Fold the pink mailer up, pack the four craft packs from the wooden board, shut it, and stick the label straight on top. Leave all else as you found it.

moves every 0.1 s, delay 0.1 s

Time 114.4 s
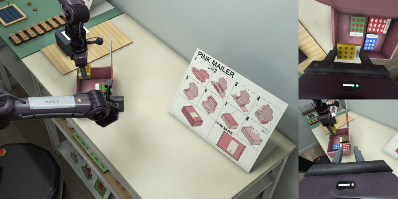C546 R462769515495550587600503504036e393703438 L430796576507600501508500400068e390706635

hold
hold
hold
hold
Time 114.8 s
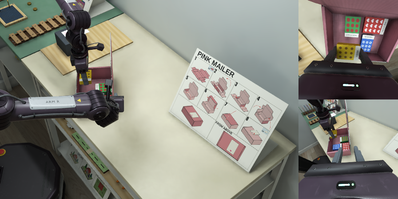C546 R462769515495550587600503504036e393703438 L431800571507600501509500400068e392707632

hold
L499500501
hold
L499499502
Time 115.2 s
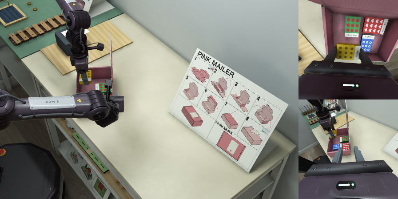C546 R462769514495550587600503504036e393703438 L431800571507600501509500400068e392707632

hold
hold
hold
L499515501
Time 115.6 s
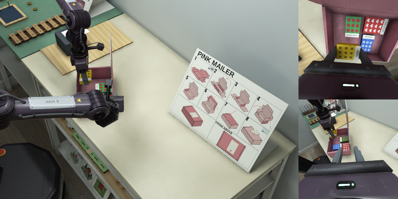C546 R462769515495550587600503504036e393703438 L431800571507600501509500400068e392707632

L499530501
L498534500
L499530500
L499523501e500508492
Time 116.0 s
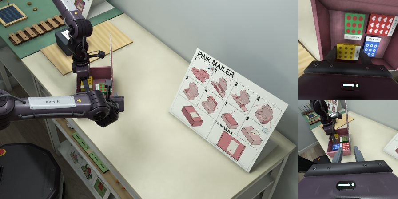C546 R462769515495550587600503504036e393703438 L431812571507600501509500400068e391712629

L498516501500499500511
L499507500
hold
hold
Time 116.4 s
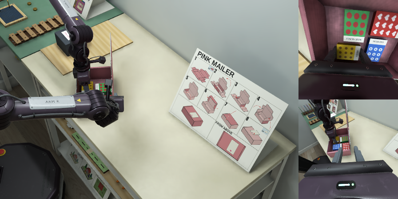C546 R462769515495550587600503504036e393703438 L431818571507600501510500400068e391715627

L499500501
hold
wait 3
L499483501
L499465501
